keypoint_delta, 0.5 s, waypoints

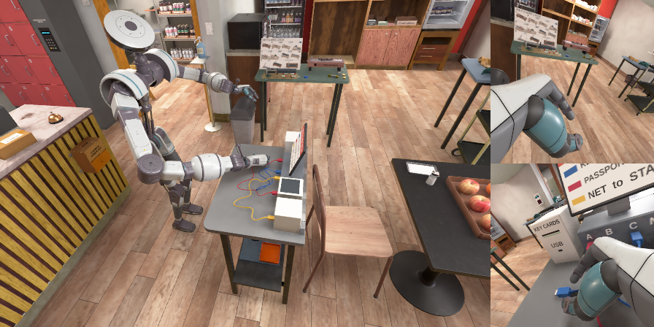R 51 977 1196, 18 56 81, 98 -1 -21, 16, tips 22 32 153, 23 84 155, 9 54 92. L 30 827 1722, 71 67 -23, -31 0 -95, 17, tips 21 -32 153, 23 -84 155, 9 -54 92. Base. Camera 1023, -4 65 76, 100 6 0

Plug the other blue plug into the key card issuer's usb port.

R502498509500503499508504495t500501500i500499500m500500500 L500500500502500505499500496t500500500i500500500 B500500500
